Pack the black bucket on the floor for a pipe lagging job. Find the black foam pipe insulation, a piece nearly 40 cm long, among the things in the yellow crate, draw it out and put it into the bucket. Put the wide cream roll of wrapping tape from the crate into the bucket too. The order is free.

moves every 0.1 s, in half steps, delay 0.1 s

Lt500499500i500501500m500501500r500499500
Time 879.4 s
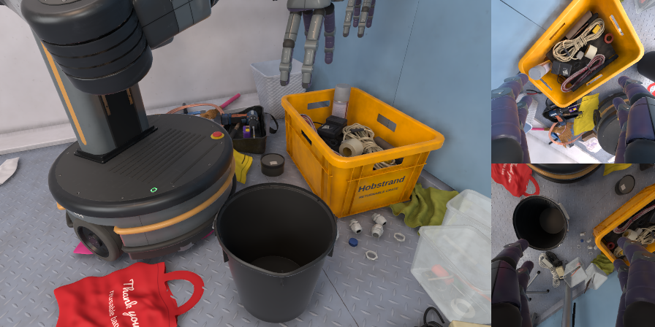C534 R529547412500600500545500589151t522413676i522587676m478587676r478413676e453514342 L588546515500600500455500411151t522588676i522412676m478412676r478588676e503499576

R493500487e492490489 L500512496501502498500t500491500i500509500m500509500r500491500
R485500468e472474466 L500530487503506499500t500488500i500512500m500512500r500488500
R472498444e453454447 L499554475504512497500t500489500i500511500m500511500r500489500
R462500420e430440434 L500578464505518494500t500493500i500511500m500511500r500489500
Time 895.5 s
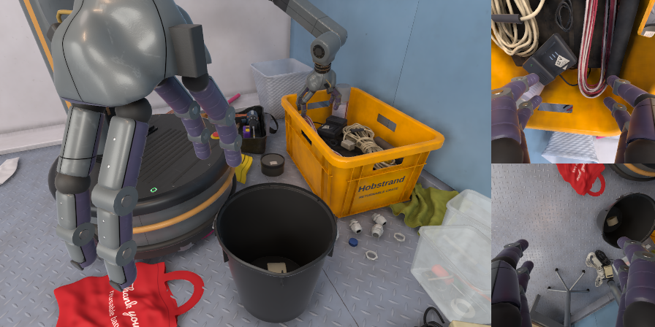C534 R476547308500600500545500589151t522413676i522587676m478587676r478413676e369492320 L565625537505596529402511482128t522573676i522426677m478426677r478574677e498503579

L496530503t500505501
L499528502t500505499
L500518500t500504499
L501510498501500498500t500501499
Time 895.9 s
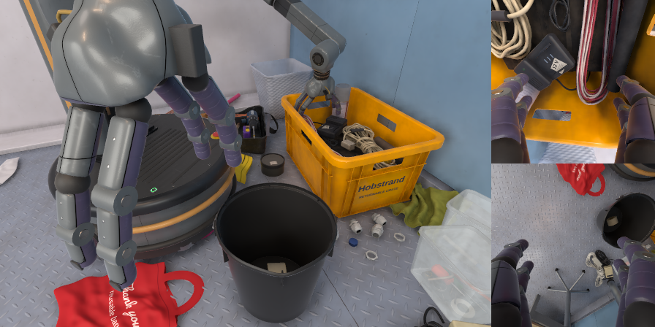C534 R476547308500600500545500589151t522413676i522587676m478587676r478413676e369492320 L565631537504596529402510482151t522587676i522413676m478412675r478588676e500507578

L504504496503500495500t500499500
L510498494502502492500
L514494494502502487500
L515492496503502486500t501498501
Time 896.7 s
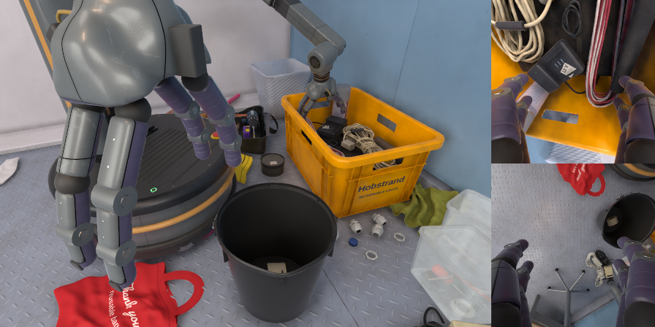C534 R476547308500600500545500589151t522413676i522587676m478587676r478413676e369492320 L570631535515594531403521485151t522589675i522413676m478412675r478588676e500507578

L512498499502504487500
L511494501501504489500
L504480500500500496500
L497466496496498503500t500501499
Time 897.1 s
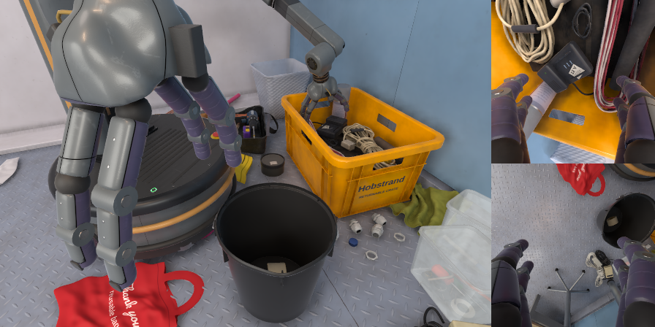C534 R476547308500600500545500589151t522413676i522587676m478587676r478413676e369492320 L573630535524592532405529488151t522586677i522413676m478412675r478588676e500506578

L487474491488498510500t500502499
L479494489484496514500
L476508486485496517500
L478512487487496516500
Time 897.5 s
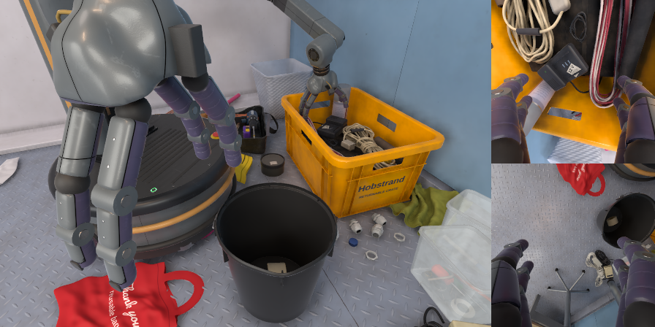C534 R476547308500600500545500589151t522413676i522587676m478587676r478413676e369492320 L570625533518595525404522484151t522587676i522413676m478412675r478588676e498503580

L487508491
hold
hold
hold
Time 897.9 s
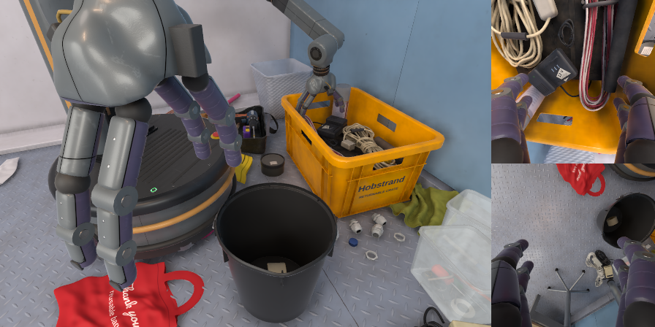C534 R476547308500600500545500589151t522413676i522587676m478587676r478413676e369492320 L567627531510597520403514481151t522587676i522413676m478412676r478588676e498503580

L498508508510500507500
L495516513519498512500
R500500500 L496524507513498509500
L498526504
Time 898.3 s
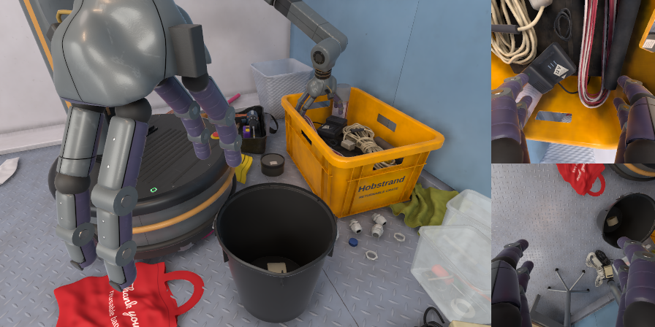C534 R476547308500600500545500589151t522413676i522587676m478587676r478413676e369492320 L566630533505596528402510482151t522587676i522413676m478412676r478588676e500506578

L499518502
L501510498
L505502498500502496500
L508498497502502492500
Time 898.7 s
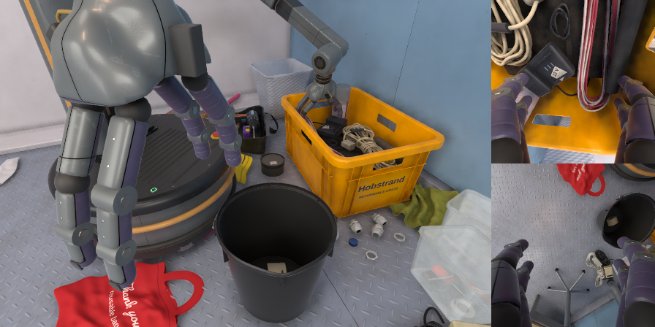C534 R476547308500600500545500589151t522413676i522587676m478587676r478413676e369492320 L566633533504596529402510482151t522588676i522413676m478412676r478588676e501509576

L512494499504502488500
L514494498503504486500
L516494499502504487500
L516498499503502490500
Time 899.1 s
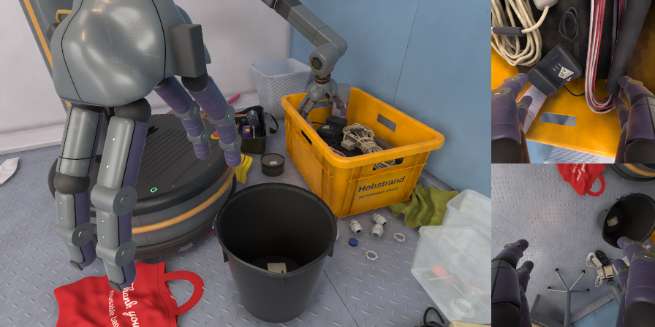C534 R476547308500600500545500589151t522413676i522587676m478587676r478413676e369492320 L569632533513594530403519485151t522588676i522413676m478412676r478588676e501509576

L514498498503502490500
L512496499504504488500t500499500
L513494500504504488500
L512494499502502492500
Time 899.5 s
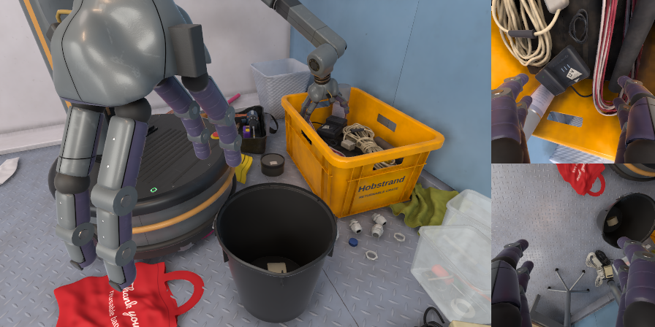C534 R476547308500600500545500589151t522413676i522587676m478587676r478413676e369492320 L573631533521592532404526487151t522587676i522413676m478412676r478588676e501508577

L504480497497500496500
L496466498495500502500
L488474494491498509500
L479496487486496515500
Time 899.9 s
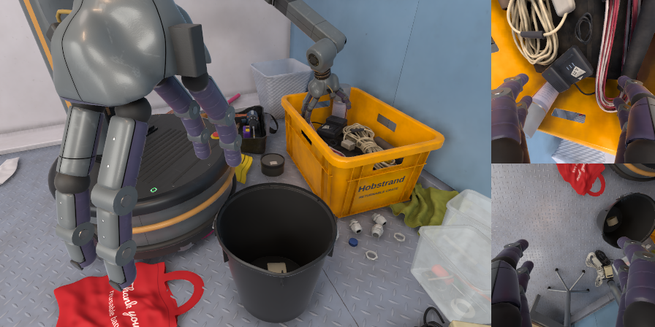C534 R476547308500600500545500589151t522413676i522587676m478587676r478413676e369492320 L573626532522593529405527487151t522587676i522413676m478412675r478588676e499506578

L477510488485494517500
L477512488486496515500
L486508493491498509500
hold
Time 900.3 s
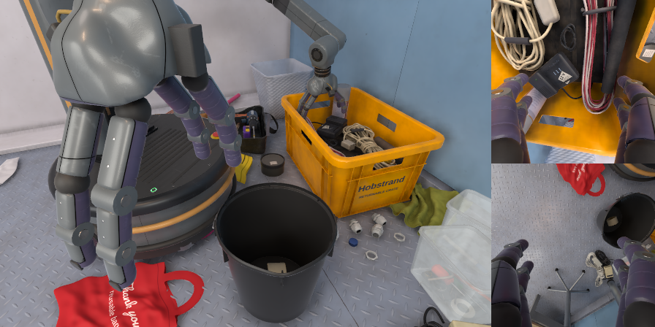C534 R476547308500600500545500589151t522413676i522587676m478587676r478413676e369492320 L568628529511597520403514482151t522587676i522413676m478412676r478588676e499505579

hold
hold
L502516487494500499500
L503532477487500500500
L504540475487500500500
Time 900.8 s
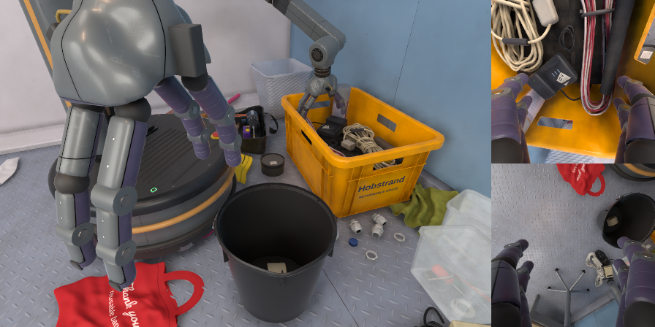C534 R476547308500600500545500589151t522413676i522587676m478587676r478413676e369492320 L568629528510598518403514481151t522587676i522413676m478412676r478588676e499505579

L506540479487500498500
L506538488
L507530499497498496500e509510491
L512518504498496495500
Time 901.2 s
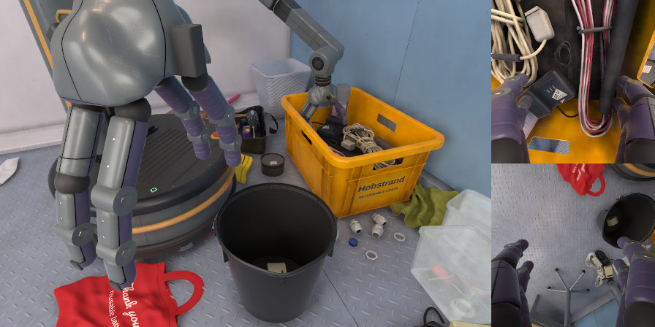C534 R476547308500600500545500589151t522413676i522587676m478587676r478413676e369492320 L569638523510599510403512480151t522587676i522413676m478412676r478588675e500510576

L520502505497494492500
L520496505500494491500
L520494505502496492500
L519494503501496494500
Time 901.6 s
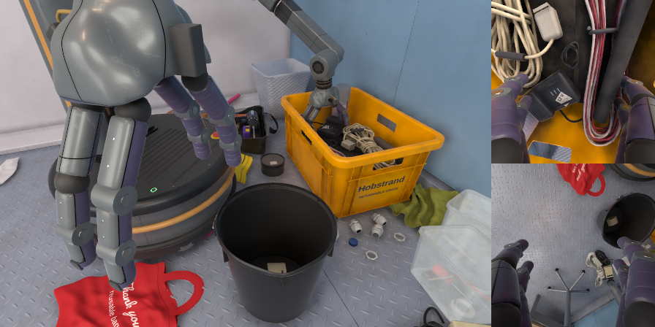C534 R476546308500600500545500589151t522413676i522587676m478587676r478413676e369492320 L572640524515598509404517476151t522587676i522413676m478412676r478588675e501510576

L516494504501496494500
L510496503
hold
hold
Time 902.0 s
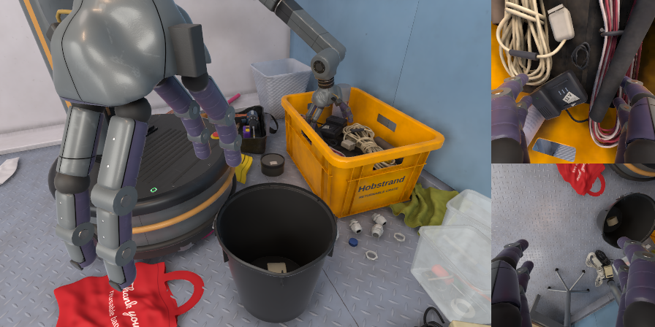C534 R476547308500600500545500589151t522413676i522587676m478587676r478413676e369492320 L576639525518598510406521474151t522587676i522413676m478412676r478588675e501510576

hold
L495504493502502505500t500491500i500509500m500509500r500491500
L489508486501506512500t500487500i500513500m500513500r500487500
L484508483500506513500t500489500i500512500m500512500r500488500
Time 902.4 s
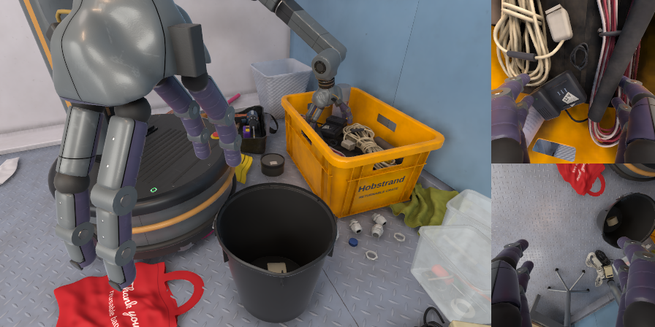C534 R476547308500600500545500589151t522413676i522587676m478587676r478413676e369492320 L575639524516598511405518475144t522582676i522419676m478418676r478582676e502511575

L483506485503506513500t500493500i500511500m500512500r500488500
L484506483503506513500t500495500i500512500m500512500r500488500
L487508487500506513500t500495500i500512500m500512500r500488500
L490506488500506513500t500494500i500512500m500512500r500488500
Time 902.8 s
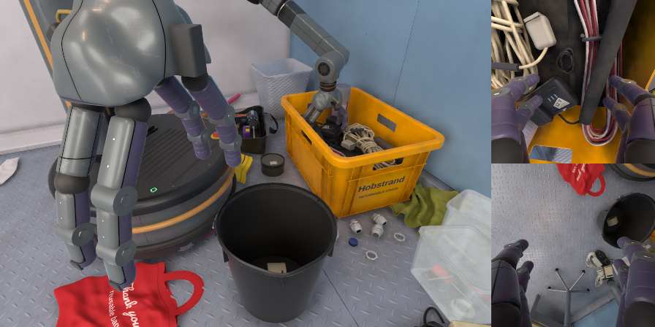C534 R476547308500600500545500589151t522413676i522587676m478587676r478413676e369492320 L571641521506599511402509480118t522571676i522434676m478434676r478566676e504514573

L489504486501506512500t500493500i500512500m500512500r500488500
L488502487503506508500t500492500i500512500m500512500r500488500
L491500491504506506500t500491500i500512500m500512500r500488500
L492500489503508508500t500490500i500512500m500512500r500488500
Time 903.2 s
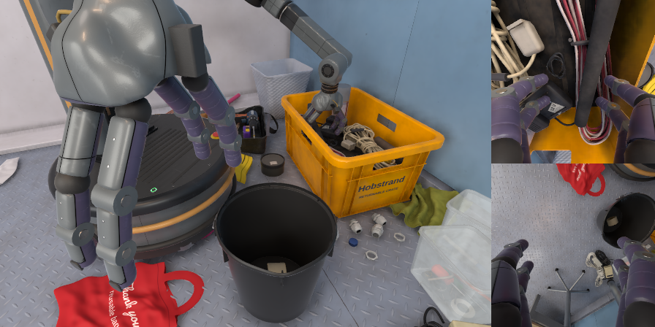C534 R476547308500600500545500589151t522413676i522587676m478587676r478413676e369492320 L568642518499599512401501485094t522562676i522449676m478449676r478552676e505516570

L490502488502508510500t500490500i500512500m500512500r500488500
L488504487501506516500t500490500i500512500m500512500r500488500
L488504489501506521500t500489500i500512500m500512500r500488500
L488502492501504516500t500488500i500512500m500512500r500488500
